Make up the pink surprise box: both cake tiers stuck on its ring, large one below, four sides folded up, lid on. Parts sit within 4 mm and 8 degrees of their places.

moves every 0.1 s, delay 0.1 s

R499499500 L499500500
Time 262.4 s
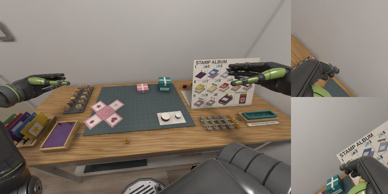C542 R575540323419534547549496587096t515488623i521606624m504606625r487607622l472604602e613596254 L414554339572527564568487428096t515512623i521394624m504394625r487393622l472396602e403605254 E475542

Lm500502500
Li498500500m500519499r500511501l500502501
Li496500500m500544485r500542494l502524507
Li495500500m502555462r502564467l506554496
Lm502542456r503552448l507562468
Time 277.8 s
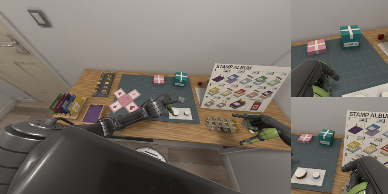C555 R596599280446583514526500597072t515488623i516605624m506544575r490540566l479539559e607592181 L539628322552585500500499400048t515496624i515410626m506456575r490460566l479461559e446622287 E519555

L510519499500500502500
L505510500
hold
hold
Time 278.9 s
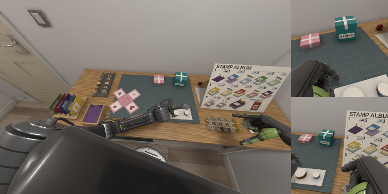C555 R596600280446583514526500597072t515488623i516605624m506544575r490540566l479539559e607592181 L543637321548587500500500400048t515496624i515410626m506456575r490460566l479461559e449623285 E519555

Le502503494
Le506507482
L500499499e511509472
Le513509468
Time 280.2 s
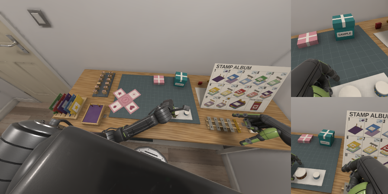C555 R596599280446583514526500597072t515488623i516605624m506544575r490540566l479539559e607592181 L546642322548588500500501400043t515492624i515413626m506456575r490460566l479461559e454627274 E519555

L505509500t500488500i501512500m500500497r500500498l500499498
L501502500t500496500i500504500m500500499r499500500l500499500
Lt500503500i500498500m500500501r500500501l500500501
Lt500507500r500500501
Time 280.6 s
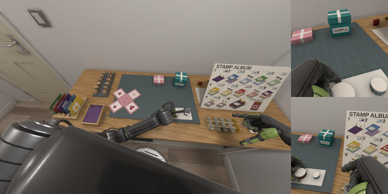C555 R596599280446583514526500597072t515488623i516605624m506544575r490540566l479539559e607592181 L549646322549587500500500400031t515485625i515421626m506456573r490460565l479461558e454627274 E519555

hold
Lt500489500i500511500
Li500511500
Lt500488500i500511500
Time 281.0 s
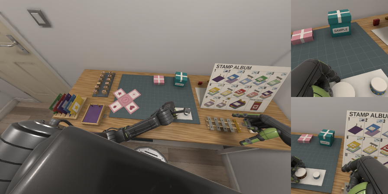C555 R596599280446583514526500597072t515488623i516605624m506544575r490540566l479539559e607592181 L548646322549587500500500400032t515486625i515421626m506456574r490460566l479461560e454627274 E519555

Lt500500499i500501499
Lt500496499i500507499m500500498r500500499l500500499
Lt501490498i501512498m500500497r500500497l501500497
Lt501487498i501514498m500500497
Lt501484497i502515497m500500497r500500497
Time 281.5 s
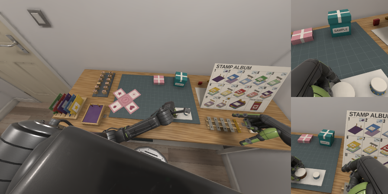C555 R596599280446583514526500597072t515488623i516605624m506544575r490540566l479539559e607592181 L548646322549587500500500400027t515483624i515425625m506456572r490460564l479461558e454627274 E519555

Lm500500497r500500497l501500497
Lm500500497
L499499501498500500500m500500497r500500497
L499498502494500500500m500500497r500500497l500500498e502497509
L499497502492500500500e502496515
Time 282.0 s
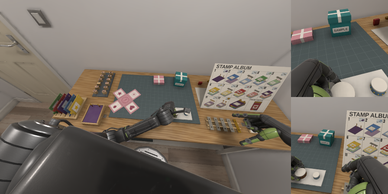C555 R596599280446583514526500597072t515488623i516605624m506544575r490540566l479539559e607592181 L548646322549587499500499400026t515482624i516425625m506456568r490460561l480461555e454627274 E519555

L499497503491500500500t501485498m500500497r500499497l500499498
L498491502492500500500e502495517
L498480501e499492522
L487478504500500500500m500499498r499499499l500499499e490493520
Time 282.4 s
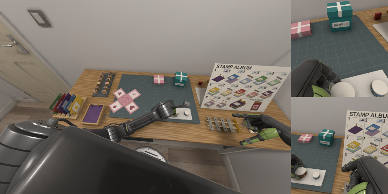C555 R596599280446583514526500597072t515488623i516605624m506544575r490540566l479539559e607592181 L548644322549587489500487401026t515482624i516425625m506456565r491460558l479460552e455625280 E519555

L470485508502499500500e477499505
L456492512502499500500e465502497
L449497514502499500500r500498499l500499499e457499496
L448499515502499500500e453496497
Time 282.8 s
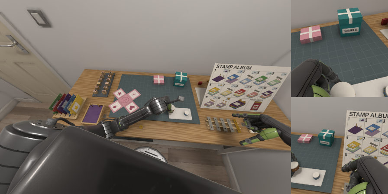C555 R596599280446583514526500597072t515488623i516605624m506544575r490540566l479539559e607592181 L535637327549587491501489401027t515482624i516426625m506455563r490459557l479459551e441623284 E519555

L448500515502499500500e452493496
L449500514502499500500e452490495
L449500514502499500500e452486494
L449500515502499500500e452482493
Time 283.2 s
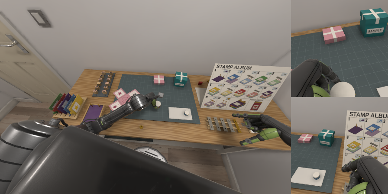C555 R596599280446583514526500597072t515488623i516605624m506544575r490540566l479539559e608592181 L516637332549587494503492400027t515482624i516426625m506455563r490457556l478458551e425620283 E519555

L448500516502499500500e452478492
L448500515503499500500e453474491
L448500515503499500500
L448499515502499500500
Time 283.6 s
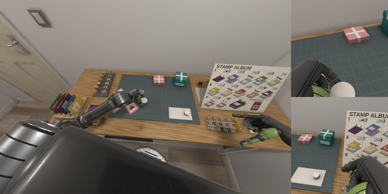C555 R596599280446583514526500597072t515488623i516605624m506544575r490540566l479539559e608592181 L494638339549587498504495400027t515482624i516426625m506455563r490457556l478458551e405611280 E519555

L448499515502498500500
L451500514502498500500
L455501513502499500500
L465503510
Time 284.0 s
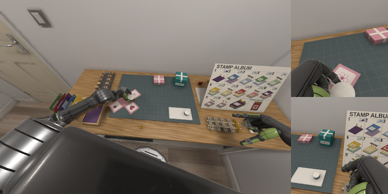C555 R596599280446583514526500597072t515488623i516605624m506544575r490540566l479539559e608592181 L472638346549587502506498400027t515482624i516426625m506455563r490457556l478458551e388597275 E519555

L480508506501499501500
L492509503
L497505501t503485497i501514497
hold
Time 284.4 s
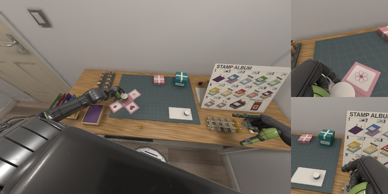C555 R596599280446583514526500597072t515488623i516605624m506544575r490540566l479539559e608592181 L462640349549587503507500400027t515482624i516426625m506455563r490457556l478458551e383590273 E519555

hold
hold
Lt499485497
hold
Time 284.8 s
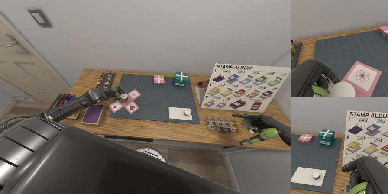C555 R596599280446583514526500597072t515488623i516605624m506544575r490540566l479539559e608592181 L462641349548587504507500400027t517482624i515426625m506455563r490457556l478458551e383590273 E519555

L502500500
hold
hold
hold
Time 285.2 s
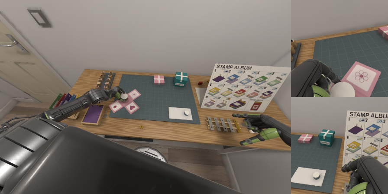C555 R596599280446583514526500597072t515488623i516605624m506544575r490540566l479539559e608592181 L462641350548587504507500400027t515482624i515426625m506455563r490457556l478458551e383591273 E519555

L500505498
L501510497
L501511498
L500507499
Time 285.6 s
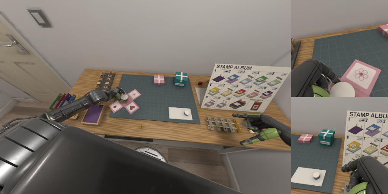C555 R596599280446583514526500597072t515488623i516605624m506544575r490540566l479539559e608592181 L463643349548587503507500400027t515482624i515426625m506455563r490457556l478458551e384592272 E519555

L500504500
L500504500
L500503500
L499503500
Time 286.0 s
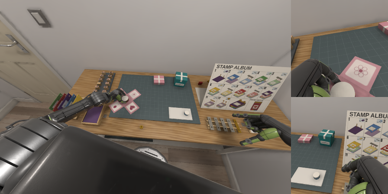C555 R596599280446583514526500597072t515488623i516605624m506544575r490540566l479539559e608592181 L463646349548587504507500400027t515482624i515426625m506455563r490457556l478458551e385594271 E519555

L499503500
L500503500
hold
hold
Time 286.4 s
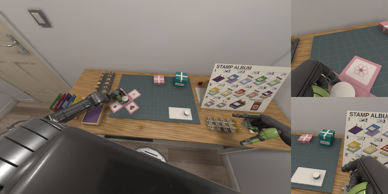C555 R596599280446583515526500597072t515488623i516605624m506544575r490540566l479539559e608592181 L463647349549587504507500400027t516482624i515426625m506455563r490457556l478458551e385594271 E519555

L500502500
L500501500500500500500
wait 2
L500499500t500492499i500507499
L500498500t500499500i500501500
Lt500502500i500498500
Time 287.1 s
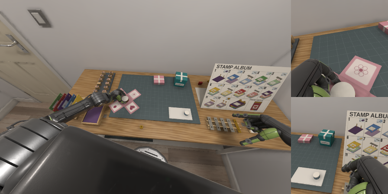C555 R596599280446583514526500597072t515488623i516605624m506544575r490540566l479539559e608592181 L463646349549587504507500400027t515482624i515426625m506455563r490457556l478458551e385594271 E519555

L499497500t500504500i500496500
L494487499t500508500i500491500m500501503r500501502l500501501e491485503
L493477498t500508500i500491500m500500506r500503503l500502505
L512479493500501499500t500505500i500494500m500500506r500502506l500501504
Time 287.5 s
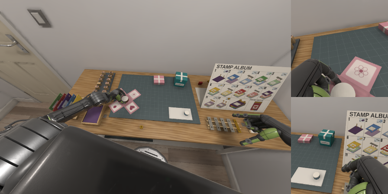C555 R596599280446583514526500597072t515488623i516605624m506544575r490540566l479539559e608592181 L462644349549587504507500400034t515487624i515421625m506456563r490457556l478458551e383591271 E519555

L535488488m500500506r500501504l501502504
L549494486500501500500m500501505r500500503l501501504
L554496486500501500500m500501504r500500502l501501504
L554496487m500500503r500500502
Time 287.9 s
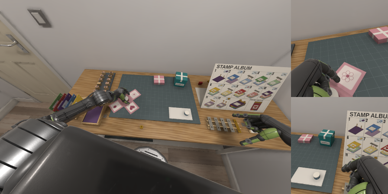C555 R596599280446583514526500597072t515488623i516605624m506544575r490540566l479539559e608592181 L473638344549587503506500400041t515492624i515415625m506456571r490460562l479461556e389598273 E519555

L554497486500501499500t500499500r500500502e543534511
L553497486500502499500r500500502l500500501
L553497486r500500502
L553497486500501500500
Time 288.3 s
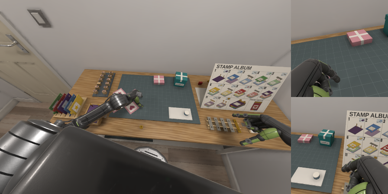C555 R596599280446583514526500597072t515488623i516605624m506544575r490540566l479539559e608592181 L499637337550587502504500400041t515491624i515415625m506456574r490460565l479461559e412617278 E519555

L552498486500501500500
L552498486e549515505
L552498486500501499500
L552497486e548508505
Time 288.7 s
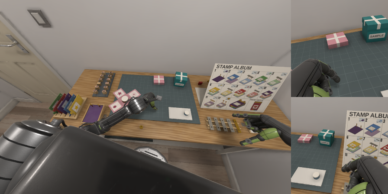C555 R596599280446583514526500597072t515488623i516605624m506544575r490540566l479539559e608592181 L519636332550587502503500400041t515491624i515415625m506456574r490460566l479461559e429623279 E519555

L551497486500501499500e543501513
L551497486e543498513
L551497487500501499500e545497505
L548497487e544497499
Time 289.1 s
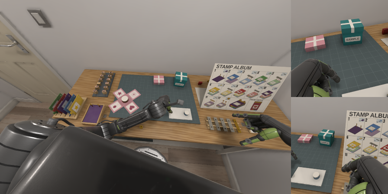C555 R596599280446583514526500597072t515488623i516605624m506544575r490540566l479539559e607592181 L542635325551586501502500400041t515491624i515415625m506456574r490460566l479461559e449624283 E519555

L542498488500501500500e538495499
L530503492e524494505
L518507496e511494509
L507505499500501499500e503497507
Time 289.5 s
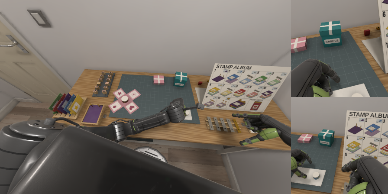C555 R596600280446583514526500597072t515488623i516605624m506544575r490540566l479539559e607592181 L560635321551586500500500400041t515491624i515415625m506456574r490460566l479461559e464622284 E519555

Le500499503
L498500500
hold
L499501500t500495500i500506500
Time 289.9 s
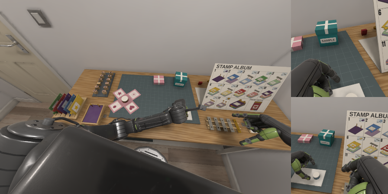C555 R596599280446583514526500597072t515488623i516605624m506544575r490540566l479539559e607592181 L563637320551586500500500400041t515491624i515415625m506456574r490460566l479461559e465621285 E519555

L503509499500499500500
L508518498e505498502
L509520499t500496500i500505500e504495509
L507515500e504493512
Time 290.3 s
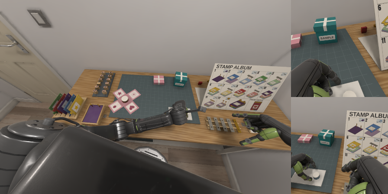C555 R596599280446583514526500597072t515488623i516605624m506544575r490540566l479539559e607592181 L565641320551586500500500400034t515487624i515420625m506456574r490460566l479461559e466621285 E519555

L504508500500500500500t500497500e503495508
Lt500498500i500503500
Lt500493499i501508499m500500498r500500498l500499498
Lt500487498i501513498m500500497r500500497l501500497
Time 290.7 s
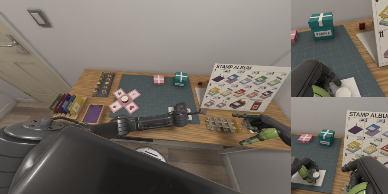C555 R596600280446583514526500597072t515488623i516605624m506544575r490540566l479539559e607592181 L567646320551586500501500400029t515484624i515424625m506456574r490460566l479461559e466619289 E519555

Lt499500500i500498500m500500501r500500501l500500501
Lt500505501i499493501m500500502l500500502
L498499500i499491501r500500502l500500502
Lr500500501
